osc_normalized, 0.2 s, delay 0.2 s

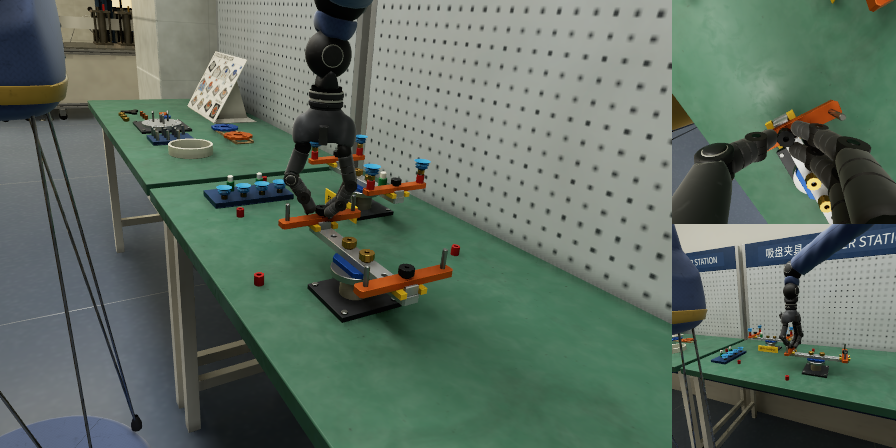R 560 -280 129, 0 0 -100, 87 -49 0, 15, tips 0 -20 177, 15 18 178, -15 18 178. Base. Camera 152 -1046 446, 46 80 -38, 88 -48 6

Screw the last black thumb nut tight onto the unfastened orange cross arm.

[0.001, 0.002, -0.001, -0.002, -0.002, -0.093, 1.00, 0.000, 0.050, -0.016, 0.000, -0.028, -0.015, 0.000, -0.007, -0.010, 0.000, 0.000, 0.000]
